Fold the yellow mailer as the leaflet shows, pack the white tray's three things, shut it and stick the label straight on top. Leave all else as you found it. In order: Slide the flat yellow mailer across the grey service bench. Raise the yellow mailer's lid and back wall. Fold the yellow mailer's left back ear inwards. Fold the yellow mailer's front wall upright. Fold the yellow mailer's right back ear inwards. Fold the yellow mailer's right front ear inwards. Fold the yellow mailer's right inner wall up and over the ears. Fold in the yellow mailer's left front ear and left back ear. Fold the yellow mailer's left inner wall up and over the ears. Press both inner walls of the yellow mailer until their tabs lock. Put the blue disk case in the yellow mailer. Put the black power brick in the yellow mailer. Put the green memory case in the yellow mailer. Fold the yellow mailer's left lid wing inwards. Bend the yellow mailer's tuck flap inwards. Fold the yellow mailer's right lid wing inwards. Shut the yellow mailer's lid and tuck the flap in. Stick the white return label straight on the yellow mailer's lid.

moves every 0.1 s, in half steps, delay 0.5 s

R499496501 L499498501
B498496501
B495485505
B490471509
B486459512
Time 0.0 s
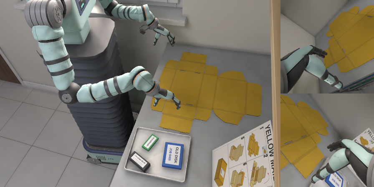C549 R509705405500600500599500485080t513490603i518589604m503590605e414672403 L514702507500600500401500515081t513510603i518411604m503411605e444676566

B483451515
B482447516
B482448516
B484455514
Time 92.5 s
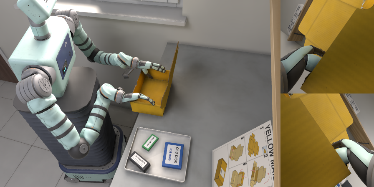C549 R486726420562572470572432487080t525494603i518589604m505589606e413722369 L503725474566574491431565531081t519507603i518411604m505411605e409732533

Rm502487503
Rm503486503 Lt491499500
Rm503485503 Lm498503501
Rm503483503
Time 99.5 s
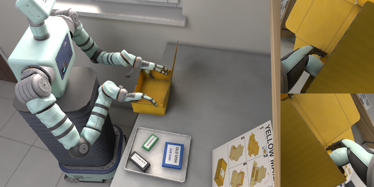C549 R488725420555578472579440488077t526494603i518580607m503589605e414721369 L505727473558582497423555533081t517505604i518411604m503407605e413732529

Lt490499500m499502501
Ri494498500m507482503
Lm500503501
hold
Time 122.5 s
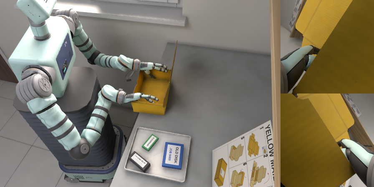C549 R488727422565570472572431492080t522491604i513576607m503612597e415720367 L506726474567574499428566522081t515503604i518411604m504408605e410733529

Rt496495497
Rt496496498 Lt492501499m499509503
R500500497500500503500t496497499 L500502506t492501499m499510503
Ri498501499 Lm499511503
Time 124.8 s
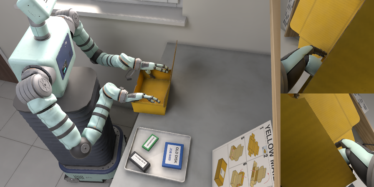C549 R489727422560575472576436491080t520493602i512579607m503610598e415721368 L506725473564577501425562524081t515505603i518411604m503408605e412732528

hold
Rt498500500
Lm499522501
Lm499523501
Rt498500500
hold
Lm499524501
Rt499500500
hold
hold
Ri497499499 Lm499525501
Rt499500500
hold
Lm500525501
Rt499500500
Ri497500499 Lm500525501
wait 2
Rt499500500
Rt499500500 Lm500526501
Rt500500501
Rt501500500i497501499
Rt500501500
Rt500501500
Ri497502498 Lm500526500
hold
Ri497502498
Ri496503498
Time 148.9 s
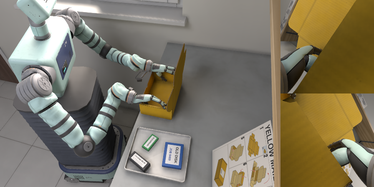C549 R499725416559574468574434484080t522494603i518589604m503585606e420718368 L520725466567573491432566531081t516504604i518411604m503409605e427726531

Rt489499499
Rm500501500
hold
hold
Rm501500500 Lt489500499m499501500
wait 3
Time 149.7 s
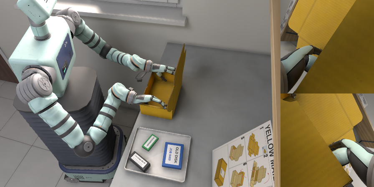C549 R499725416559574468574435484080t522496603i518589604m503589605e420718368 L520725466567573491432566531081t516505604i518411604m504410605e427726531

hold
hold
Lm500500499
hold
Lt490499499
hold
L502498504501502499500m500500501
Lt490500499
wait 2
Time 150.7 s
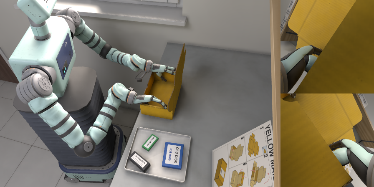C549 R499725415559574468574435484080t522497603i518589604m504590605e420718368 L521726466567573491432566531081t516505603i518411604m503410605e427726531

Rm499500500
Lm501500500
hold
hold
Rm500499500
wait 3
Rm501499500 Le490508488
Le470520462
L500498503e461524445
Le459520438
Rm500499501 Le464516436
Le476508456
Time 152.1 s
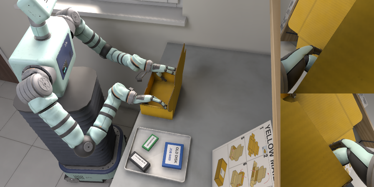C549 R499726415558574468574435484080t521497603i518589604m503590605e420718368 L521725466567573491432566531081t516505603i518411604m504410605e426727530

hold
hold
Rm500499500
hold
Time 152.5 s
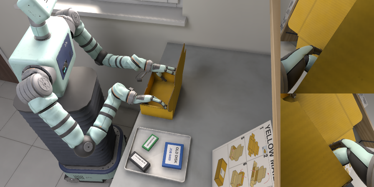C549 R499726415558574468574435484080t521497603i518589604m504590605e420718368 L521725466567573490432566531081t516505603i518411604m504410605e417731516

hold
hold
R505494507513490498500 L493492502490512507500e518496539
R512484517527482498500 L486482498478520515500e537488575
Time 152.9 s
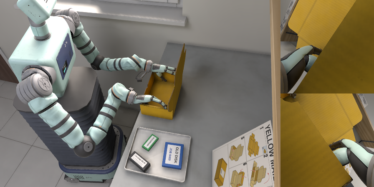C549 R499726415559574468574435484080t521497603i518589604m504590605e420718368 L521725466567573491432566531081t516505603i518411604m504410605e416732514

R512464519533480503500 L484464496475520521500e550478579
R506444517532482510500t497499500 L484446499480518528500t498500499
R497424503526490522500t500496501e520482496 L486424506490514534500t503503501
R487416485520496532500t502496501m500501500e524486509 L485412516499508537500t506505501
R474438457513500539500t501497500e510494504 L470440541499504540500
R465472429509504541500e491502492 L456476568496500543500t504502500
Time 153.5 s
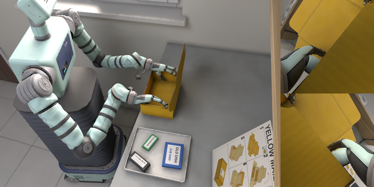C549 R501724418561577482575436481080t512495603i518589604m504589606e421716365 L519723465560577478430564530081t508505603i518411604m504410605e422729525

R459490415507508542500t500499500e481504485 L448496583493496540500
R464500412504506542500e485500484 L445506588493494540500
R503508426501496537500 L445510591492496541500
R546514444497488530500 L448512586492496541500
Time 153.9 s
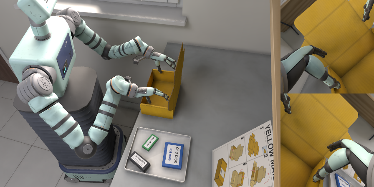C549 R500708417546589501586455476080t512491603i518589604m504589606e424713364 L515708467537587468418546532081t510509603i518411604m504410605e433723529

R578514469494480519500 L458510572493496534500
R594516486495474509500 L467508556495496526500
R600516495495470506500 L481502532496498516500
R599514496493472505500
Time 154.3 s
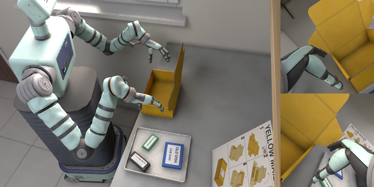C549 R492707399517598505595485472080t512489603i518589604m504590606e421712360 L503708485510593464406521528081t513510603i518411604m504410605e430722540

R582514497494476503500 L497498500
R561510496496482499500 L497498500
R534504499497490497500
hold
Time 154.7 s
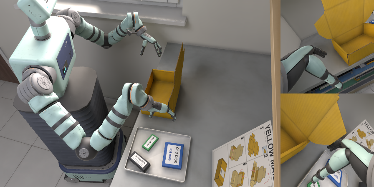C549 R509711393502600504599498489080t512490603i518589604m504590606e431704361 L494710499490591459403501525081t513510603i518411604m504410605e427719551

hold
hold
hold
hold
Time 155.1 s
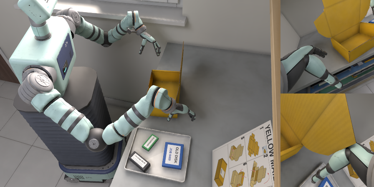C549 R526714392499600501600501506080t512490603i518589604m504590606e439698365 L494710500489590459403500525081t513510603i518411604m504410605e427719552

R497498500
R494496500
hold
hold
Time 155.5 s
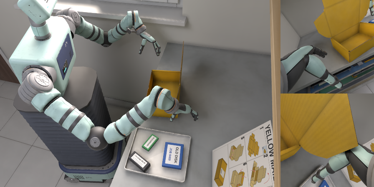C549 R526714392500600500600500506080t512490603i518589604m504590606e439698365 L494710500489590459403500525081t513510603i518411604m504410605e427719552

hold
L497498500 B501501496
B503503483
B507506466
B511508451
L501498501 B513510444
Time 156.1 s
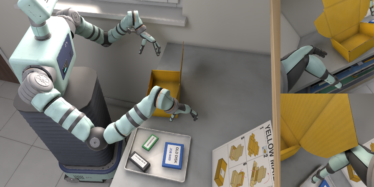C549 R526714392500600500600500506080t512490603i518589604m504590606e439698365 L494710500489590459403500525081t513510603i518411604m504410605e427719552

B512510445
B510508454
B507505469
hold
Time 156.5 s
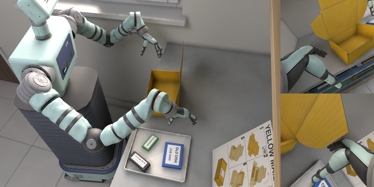C549 R522714383500600500600500499080t512490603i518589604m504590606e433698361 L498710493486590460405500532081t513510603i518411604m504410605e438719548

hold
hold
hold
hold
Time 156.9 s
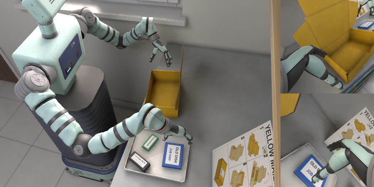C549 R515715365500600500599500484080t512490603i518589604m504590606e423698357 L508711477480590462411499546081t513510603i518411604m504410605e455719542

hold
hold
hold
hold
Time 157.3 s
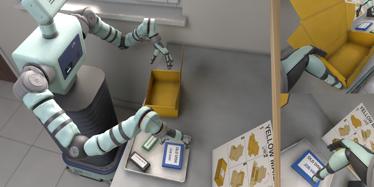C549 R514714363500600500599500483080t512490603i518589604m504590606e423698357 L507710475480590462412500547081t513510603i518411604m504410605e455719541

Rt500499499i500502499
Rt500494497i500508496m500504497
Rt500487493i500516491m500512493
Rt499483490i500518489m500514491
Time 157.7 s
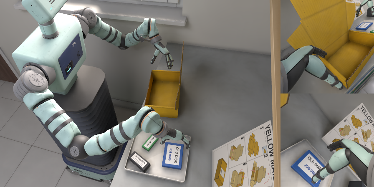C549 R514714363500600500599500483080t512490603i518589604m504590606e423698357 L508711475480590462412500547081t513510603i518411604m504410605e455719541

Rt499486490i500516488m500513491
Rt501492493i500510491m500511492
Rt501496496i500505494m500507494
Rt501498497i500502496
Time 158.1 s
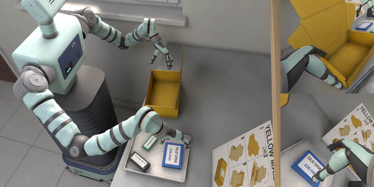C549 R514714363500600500599500483080t513487602i518592603m504592604e423698357 L508710475480590462412500547081t513510603i518411604m504410605e455719541

Ri500500499m500499500
R496508499t500506505i500488508m500492506 L500496508500498500500
R491524498500502500500t500511509i500488509m500488509 L504496520500496500500
R487540496500506500500t500511508i500488508m500488508 L508498532500494500500
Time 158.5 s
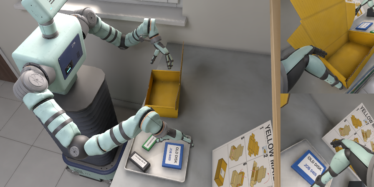C549 R514714363500600500599500483080t513470591i518608593m503609593e423698357 L508710475480590462412500547081t513510603i518411604m504410605e455719541

R484554494500506500500t500508505i500495503m500495503 L513498545501492499500
R487556493499504499500i500496502m500495503 L515496552501490499500e488500519
R491552498t500504502 L515496552500488500500
R496542499500502500500t500499500i500498501m500499501 L513496545500490500500
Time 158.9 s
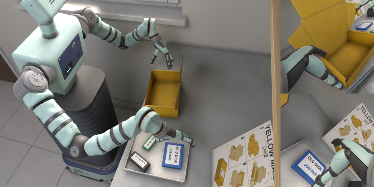C549 R514716363500600500598500483080t513472592i518603595m503606595e422699357 L508710477480590462411500546081t513510603i518411604m504410605e454718543

R497532500t500507502i500490504m500494502 L510496534501494499500
R499518501t500499499i500500501m500499500 L505498521500496500500
Rt500504501i500499500m500498501
R497498500t500514504i500493502m500496501
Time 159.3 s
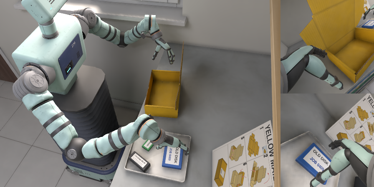C549 R511728362500600500598500479080t513482599i518595601m503596601e417705358 L511710486483591461408500540081t513510603i518411604m504410605e452718548

Rt500499500i500503499m500502500 L497496500501500499500
hold
hold
hold
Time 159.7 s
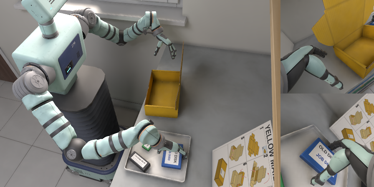C549 R511735362500600500598500478080t513485600i518591603m504593602e416707358 L514710493484590460407500536081t513510603i518411604m504410605e451717550

R499494499
hold
hold
Ri500499500m500499500
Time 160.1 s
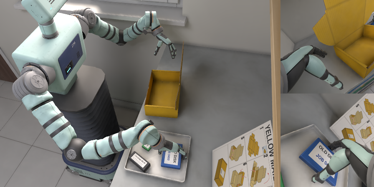C549 R511735362500600500598500478080t513486601i518593602m504594603e416707358 L514710493485591461407500536081t513510603i518411604m504410605e451717550

Rt500504503i500493503m500495503
hold
Rt500505502m500495502
Rt500507502i500497501m500494500
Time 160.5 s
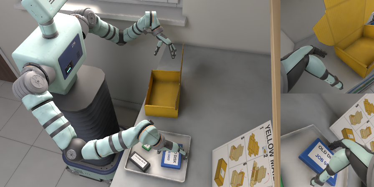C549 R511734362500600500598500478080t513484600i518594602m504595603e416706358 L514710493485591461407500536081t513510603i518411604m504410605e451717550

Rt500505502i500498501m500495500
Rt500502501i500503499m500495500
Ri500503499m500494500
Rt500503500
Rt500504501i500498500m500499500
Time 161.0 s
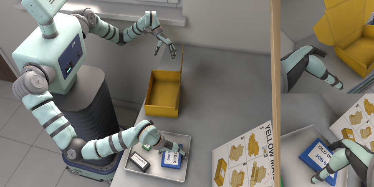C549 R511734362500600500598500478080t513490603i518588604m504588605e416706358 L514710493485591461407500536081t513510603i518411604m504410605e451717550

Rt499511503i500494502m500499501
Rt499516503i500491503m500496501
Rt500519503i500491502m500493500
hold
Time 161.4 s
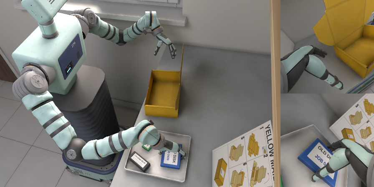C549 R511734362500600500598500478080t513492604i518589604m504583605e416706358 L514710493485591461407500536081t513510603i518411604m504410605e451717550

Rm500492500
hold
hold
R499474501
R497446503
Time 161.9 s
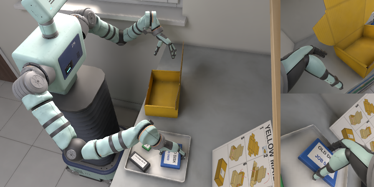C549 R511734362500600500598500478077t513495605i518585606m504584605e416706358 L514710493485591461407500536081t513510603i518411604m504410605e451717550

R488426513
R478418529
R464430551500498500500
R452450570
R449464581
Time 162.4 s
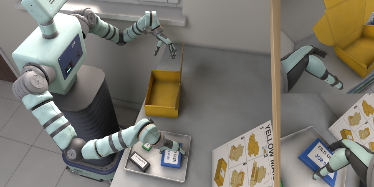C549 R511729362500600500598500478077t513495605i518585605m504584605e417705358 L514710493485591461407500536081t513510603i518411604m504410605e451717550

R454470585
R468476593
R485482598501498501500
R502488600
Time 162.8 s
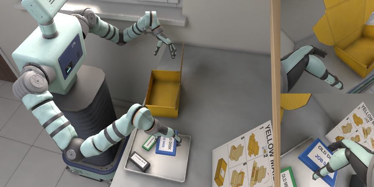C549 R504715372501600500598499479077t513495605i518585605m504584605e417704357 L514710493485591461407500536081t513510603i518411604m504410605e451717550

R514494600
R519496597
R522496597500498500500
R522496597
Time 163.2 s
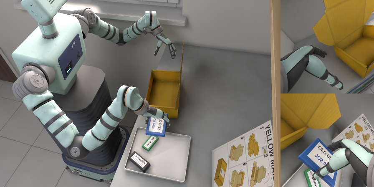C549 R497710392501600500598499480077t513495605i518585605m504584605e422706363 L514710493485591461407500536081t513510603i518411604m504410605e451717550

R521496598e543478556
R521496598e547454538
R521496595e551434528
R521494593e551426531
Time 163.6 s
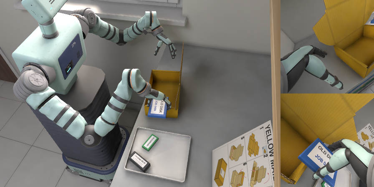C549 R502710414500600500598500480077t513495605i518585605m504584605e432705376 L514710493485591461407500536081t513510603i518411604m504410605e451717550

R520496590e544436544
R517494576e529458551
R512494555
R505496530
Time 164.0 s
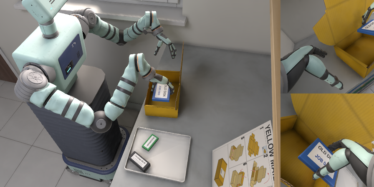C549 R508710436500600499598500481077t513495605i518585605m504584605e442696387 L514710493485591461407500536081t513510603i518411604m504410605e451717550

hold
hold
hold
hold
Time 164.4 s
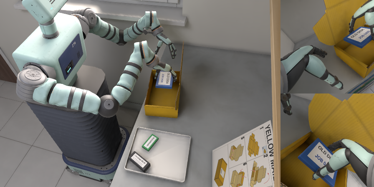C549 R512710453499600499598500481077t513495605i518585605m504584605e449686397 L514710493485591461407500536081t513510603i518411604m504410605e451717550

hold
R496518499500498500500
R494542497
R496560496
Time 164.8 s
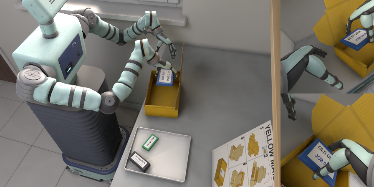C549 R512710454500600500598500481077t513495605i518585605m504584605e449686398 L514710493485591461407500536081t513510603i518411604m504410605e451717550

R497570497
R499568499
R499558499
R496542499
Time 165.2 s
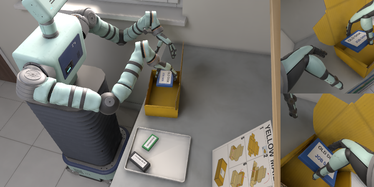C549 R512715454500600500598500482077t513495605i518585605m504584605e448688397 L514710493485591461407500536081t513510603i518411604m504410605e451717550

R496524499t501516502i499492502
R497510500
hold
R497496497
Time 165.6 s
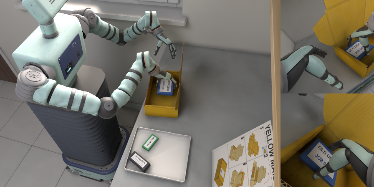C549 R512731454500600500598500481077t513495605i518585605m504584605e445694398 L514710493485591461407500536081t513510603i518411604m504410605e451717550

hold
Rt500512502i500493502m500494501
Rt500504501i500498501m500498501
Rt500499500i500501500m500501500
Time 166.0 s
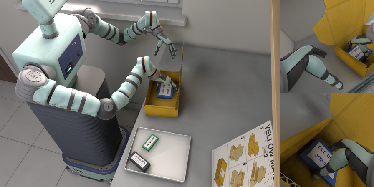C549 R512735454500600500598500482077t513495605i517586605m503584605e445695398 L514710493485591461407500536081t513510603i518411604m504410605e451717550

hold
Rt500499500i500502500m500502500
Rt500499500i500502499m500503500
Rt500497499i500504498m500504500
Ri500506497
R497498500i500507497
Ri500504498
Ri500501499m500502499
Ri501500500
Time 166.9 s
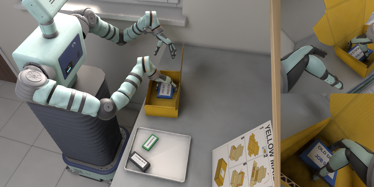C549 R512734454500600500598500481080t514491604i517587605m503588605e445695398 L514710493485591461407500536081t513510603i518411604m504410605e451717550

R497492497t499499500
R497472497e507486495
R499446499i500502499e511476497
R497420500e514470499
R496406496e517466499
R491414478500502500500
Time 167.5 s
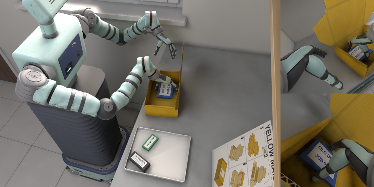C549 R512735454500600500598500481080t514489603i517588605m503591605e445695398 L514710493485591461407500536081t513510603i518411604m504410605e451717550

R483432457500504500500
R475462430500506500500e493492439
R468486408500510500500e481502420
R465496399500510500500
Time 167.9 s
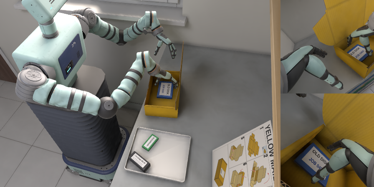C549 R512722454500600500598500481080t513489603i518587605m503591604e448689397 L514710493485591461407500536081t513510603i518411604m504410605e451717550

R465500399499510501500
R464500401499510501500
R465498402499510501500
R465500399499510501500
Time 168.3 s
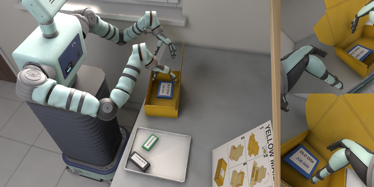C549 R508710443500600500598500478080t513489603i517586605m503591604e446688384 L514710493485591461407500536081t513510603i518411604m504410605e451717550

R465500399499510501500
R465500399500512500500
R465500399500512500500
R465502402499514501500
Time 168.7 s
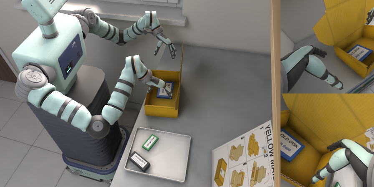C549 R501710421501600500596499471080t513489603i517586605m503591604e437691367 L514710493485591461407500536081t513510603i518411604m504410605e451717550

R467504404499518501500
R465506402499524501500
R465508402500528500500e439498463
R467510404500530500500
